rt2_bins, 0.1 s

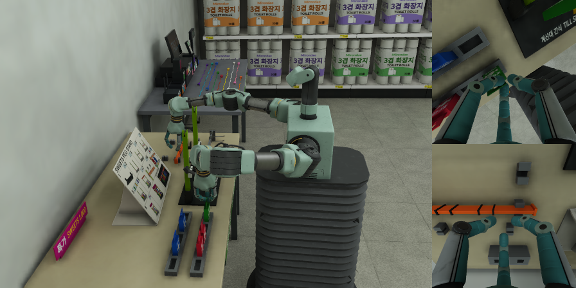R 682 -346 75, 11 0 -99, 45 89 5, 32, tips 0 -24 147, 20 12 147, -21 12 146. L 419 169 108, 2 -27 -96, 6 -96 28, 5, tips 0 16 147, 7 -3 147, -8 -4 147. Base. Camera 118 1583 1052, 16 -89 -44, -99 -16 -3

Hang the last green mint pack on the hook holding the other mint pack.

0 128 128 128 128 128 128 197 128 128 128 128 128 128 128 128 128 126 125 135 128 128 128 255 128 128 128 128 128 128 128 128 128 128 128 128
